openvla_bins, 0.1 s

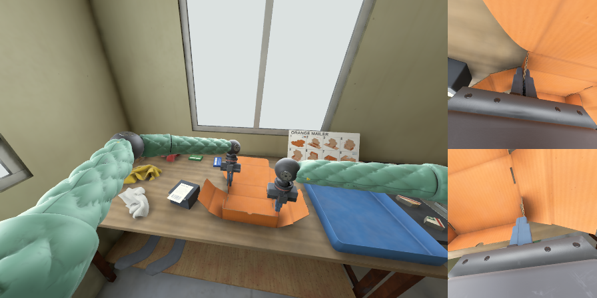R 235 259 654, 0 88 48, 98 10 -18, 0. L 31 198 846, -9 100 1, 98 9 -17, 2. Base. Camera 626, 0 -88 -48

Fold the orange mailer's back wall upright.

128 128 128 128 128 128 1 127 128 124 147 129 124 0 128 128 128
